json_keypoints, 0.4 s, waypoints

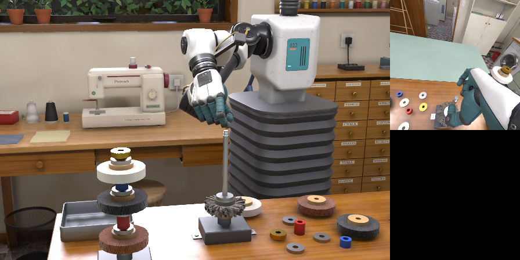R 583 -464 268, 20 35 -91, 88 -48 0, 30, tips 16 16 107, 16 78 107, 6 43 74, -10 40 66, -21 39 59. Base. Camera 1610 -899 551, -92 31 -25, 32 95 0
{"arm": {"points": [559.9, -506.4, 377.4, 561.7, -451.8, 267.7, 605.1, -475.8, 267.7], "thumb": [16.1, 16.0, 106.9], "index": [16.1, 78.1, 107.2], "middle": [6.4, 43.1, 73.9], "ring": [-9.9, 40.0, 65.7], "little": [-21.2, 39.2, 59.3]}, "base": [0.0, 0.0, 0.000]}

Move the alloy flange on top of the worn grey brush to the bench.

{"arm": {"points": [559.0, -511.5, 212.2, 560.6, -456.9, 102.5, 604.0, -480.8, 102.4], "thumb": [16.0, 15.7, 106.7], "index": [15.8, 77.8, 107.0], "middle": [6.4, 43.2, 73.5], "ring": [-10.0, 40.0, 65.9], "little": [-21.6, 39.2, 58.6]}, "base": [0.1, -0.1, 0.000]}
